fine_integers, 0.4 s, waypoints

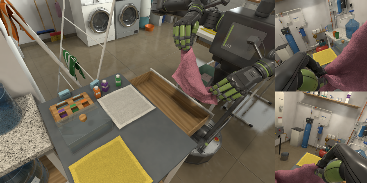R 491 -58 1225, 33 42 -84, 93 0 37, 0, tips 17 39 125, 21 51 126, 8 51 127, -12 47 121, -27 49 109. L 484 105 1120, 22 -42 -88, -97 -1 -24, 0, tips 15 -38 125, 23 -53 127, 6 -50 126, -13 -49 122, -28 -50 110. Base. Camera 982 231 1495, -48 -53 -70, -78 62 6
49055,-5774,122485,-20102,-21935,-8711,0,1707,3890,12514,2113,5133,12595,842,5113,12682,-1224,4704,12145,-2735,4862,10942,48414,10543,111968,20210,-21175,7063,0,1547,-3762,12496,2286,-5323,12656,643,-5009,12607,-1259,-4876,12220,-2837,-5015,10988,0,0,0

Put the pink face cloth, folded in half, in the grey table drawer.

49054,-5763,122494,-20103,-21940,-8706,38,2026,7891,10366,1865,2693,11412,467,3778,11930,-1219,4713,12109,-2799,4891,10933,48412,10628,111880,20205,-21347,7005,6466,1520,-581,12417,2022,-8731,12419,315,-8726,12405,-1315,-8387,12179,-2815,-8566,10961,6,-43,0
